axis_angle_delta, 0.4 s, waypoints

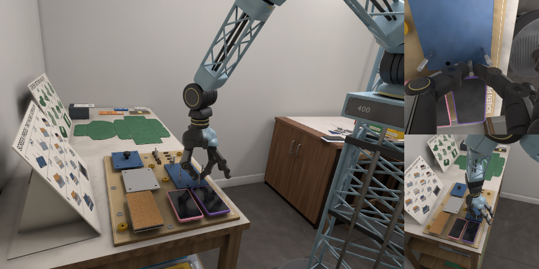R 551 -363 66, -8 2 -100, -95 30 8, 3, tips 0 -15 176, 30 95 176, 0 11 178, -30 96 176. Camera 1022 241 472, -58 -75 -32, -81 58 9

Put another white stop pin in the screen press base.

position: 0.0 0.0 0.0; rotation: 0.02 -0.13 -0.99 0.5; gripper: 0.7; thumb: 0.0 -0.2 0.0; index: 0.0 0.0 0.0; middle: 0.0 0.2 0.0; ring: 0.0 0.0 0.0
